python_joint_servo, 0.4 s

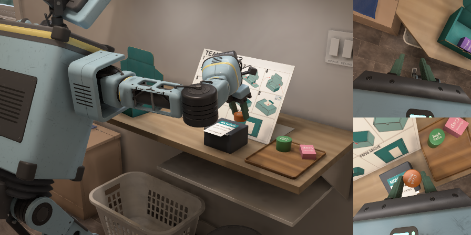R joints 121 95 -88 117 79 -80 41, 429 -521 136, 33 -11 -94, -31 -95 0, 45. L joints 109 79 -68 141 82 -90 61, 394 319 159, 35 0 -94, 0 -100 0, 41. Torso joints 405. Base. Camera -896 -1200 738, 75 54 -38, 58 -82 -2
right.servo_j([2.118, 1.651, -1.539, 2.038, 1.382, -1.404, 0.715])
right.gripper.move(0.045)
left.servo_j([1.905, 1.379, -1.196, 2.457, 1.434, -1.569, 1.063])
left.gripper.move(0.041)
torso.move(0.405)
base.move(0.000, 0.000, 0.000)

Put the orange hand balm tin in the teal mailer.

right.servo_j([2.106, 1.474, -1.523, 2.166, 1.352, -1.472, 0.995])
right.gripper.move(0.043)
left.servo_j([1.897, 1.380, -1.201, 2.457, 1.426, -1.563, 1.062])
torso.move(0.407)
